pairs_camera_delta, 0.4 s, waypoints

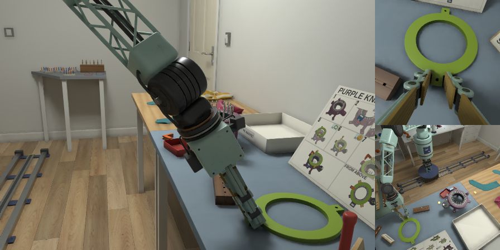R 144 197 727, 48 80 36, 25 27 -93, 33. Camera 1177, 2 -96 -28

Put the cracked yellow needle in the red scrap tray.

position x=+1 y=-12 z=-3 rotation rx=+0.2 ry=-0.4 rz=-0.1 grip=+4
